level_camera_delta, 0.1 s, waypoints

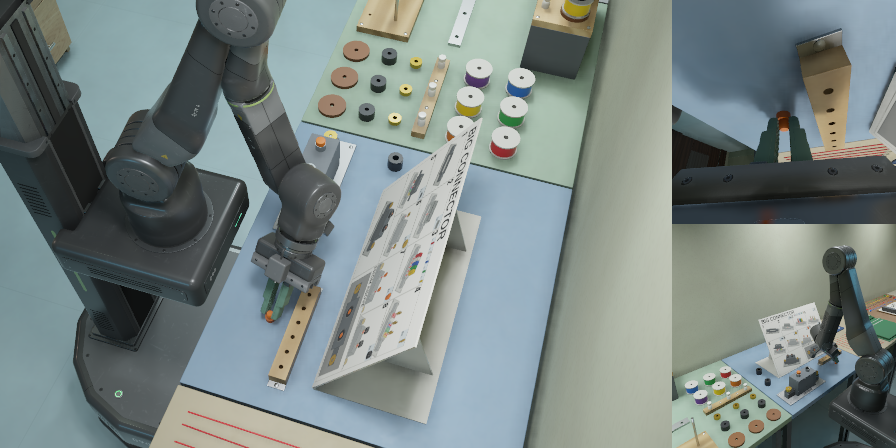R -108 1163 604, -31 82 -48, 84 0 -54, 11. Base. Camera 1188, 0 83 56, 100 0 0

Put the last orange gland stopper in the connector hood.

R500494500506500496489
